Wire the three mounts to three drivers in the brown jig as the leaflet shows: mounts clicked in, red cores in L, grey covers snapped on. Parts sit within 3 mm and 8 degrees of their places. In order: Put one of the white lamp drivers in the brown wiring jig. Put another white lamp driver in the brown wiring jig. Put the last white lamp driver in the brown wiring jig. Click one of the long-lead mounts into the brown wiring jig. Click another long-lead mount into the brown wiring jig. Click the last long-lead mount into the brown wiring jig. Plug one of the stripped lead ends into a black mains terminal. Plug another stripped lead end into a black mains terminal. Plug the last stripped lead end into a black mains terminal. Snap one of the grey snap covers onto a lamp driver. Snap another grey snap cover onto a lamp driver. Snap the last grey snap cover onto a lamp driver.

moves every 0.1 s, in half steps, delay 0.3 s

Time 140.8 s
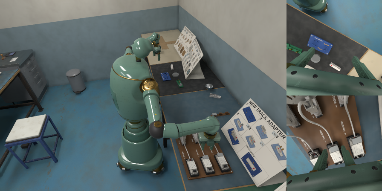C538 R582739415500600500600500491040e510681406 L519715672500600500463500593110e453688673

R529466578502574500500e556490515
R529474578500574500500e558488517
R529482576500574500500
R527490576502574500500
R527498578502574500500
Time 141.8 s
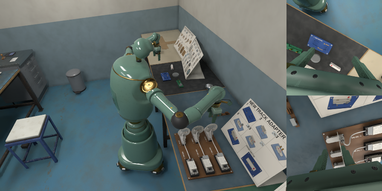C538 R599723457500600500505500400040e541675414 L519715672500600500463500593110e453688673

R529524578502574498500
R529528578502574498500
R533530579500574498500
R537534583500574500500
R545538583502574498500
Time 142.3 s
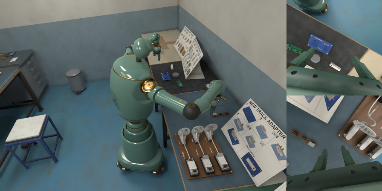C538 R607729479500600500438500421040e557671426 L519715672500600500463500593110e453688673

R551546575502570498500
R545564545502546498500
R534578515502520498500
R520572500
R510558496
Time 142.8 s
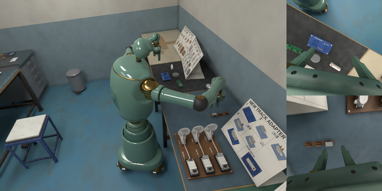C538 R618739501500600499402499480040e573676446 L519715672500600500463500593110e453688673

R506538496500500498500
R502520498
hold
hold
hold
